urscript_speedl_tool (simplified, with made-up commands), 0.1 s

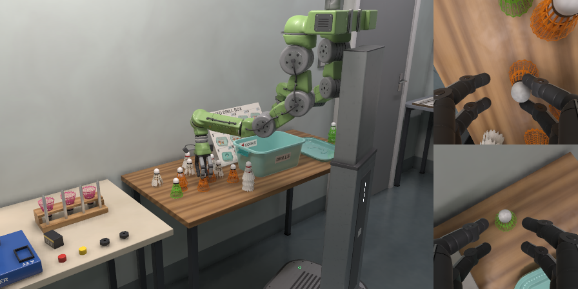R 368 658 2388, -8 88 47, 99 0 16, 42, tips 18 -29 146, 18 29 147, -18 29 147, -18 -29 146. L -62 708 1664, 7 98 -20, -31 22 93, 40, tips 19 28 146, 18 -28 146, -18 -28 146, -18 28 146. Base. Camera 791, 0 32 95, 100 1 0

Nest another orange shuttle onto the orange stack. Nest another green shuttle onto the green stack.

right: speedl(in_tool([0.000, 0.000, 0.000, 0.00, 0.00, 0.00]), a=5)
right: rq_move(171)
right: set_thumb([0.000, 0.000, 0.000])
right: set_index([0.000, 0.000, 0.000])
right: set_middle([0.000, 0.000, 0.000])
right: set_ring([0.000, 0.000, 0.000])
left: speedl(in_tool([-0.001, 0.019, 0.030, 0.00, 0.00, 0.00]), a=5)
left: rq_move(175)
left: set_thumb([0.000, 0.000, 0.000])
left: set_index([0.000, 0.000, 0.000])
left: set_middle([0.000, 0.000, 0.000])
left: set_ring([0.000, 0.000, 0.000])
set_base([0.000, 0.000, 0.00])
